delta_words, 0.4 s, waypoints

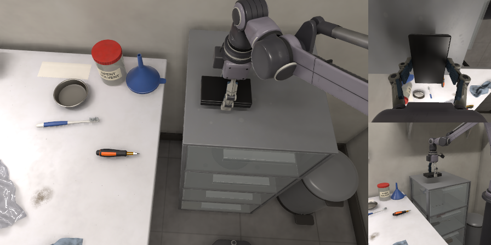R 121 578 390, -1 100 0, -5 0 -100, 77. Camera 1525, 3 89 46, 100 -3 0

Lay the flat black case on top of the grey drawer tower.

R right 79 down 12 away 52 tipaway 0 close 10
